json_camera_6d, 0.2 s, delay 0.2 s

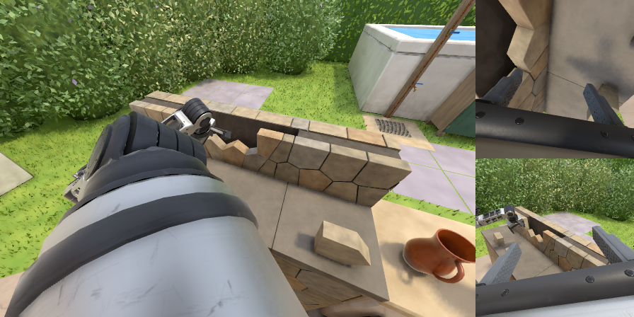R 360 48 27, -37 -59 72, 87 -49 4, 110. L -133 -57 616, -13 30 95, -46 83 -32, 94. Base. Head 63 43. Camera 1358, 0 -73 -69
{"right": {"position": [0.360, 0.048, 0.027], "rotation": [-0.329, -0.643, -0.692, 0.870, -0.491, 0.043], "gripper": 0.110}, "left": {"position": [-0.133, -0.057, 0.616], "rotation": [0.880, 0.473, -0.032, -0.457, 0.828, -0.324], "gripper": 0.094}, "base": [0.000, 0.000, 0.000], "head": [1.100, 0.759]}

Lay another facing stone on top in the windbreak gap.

{"right": {"position": [0.360, 0.048, 0.027], "rotation": [-0.329, -0.643, -0.692, 0.870, -0.491, 0.043], "gripper": 0.110}, "left": {"position": [-0.189, -0.023, 0.614], "rotation": [0.785, 0.598, 0.163, -0.471, 0.747, -0.469], "gripper": 0.094}, "base": [0.000, 0.000, 0.000], "head": [1.099, 0.759]}
